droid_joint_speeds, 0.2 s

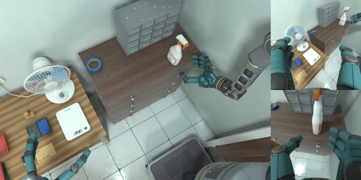R joints -4 68 -29 122 161 69 -86, 745 -240 948, 84 13 -53, 16 -99 0, 113, tips 0 -73 232, 37 69 234, 0 69 234, -37 69 234. L joints 68 39 11 87 54 66 -55, 626 628 1185, 70 -58 -41, -67 -73 -12, 202, tips 0 120 232, 37 -117 234, 0 -117 234, -37 -117 234. Torso joints 291. Camera 434 400 2095, 28 -21 -94, -49 -87 4

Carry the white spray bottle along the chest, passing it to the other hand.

[0.09, 0.11, 0.19, -0.46, 0.12, -0.35, -0.03, 0.48, 0.000, 0.013, 0.000, 0.000, -0.019, 0.000, 0.000, -0.019, 0.000, 0.000, -0.019, 0.000, 0.00, 0.00, 0.00, 0.01, 0.00, -0.01, -0.01, 0.00, 0.000, 0.000, 0.000, 0.000, 0.000, 0.000, 0.000, 0.000, 0.000, 0.000, 0.000, 0.000, 0.008]
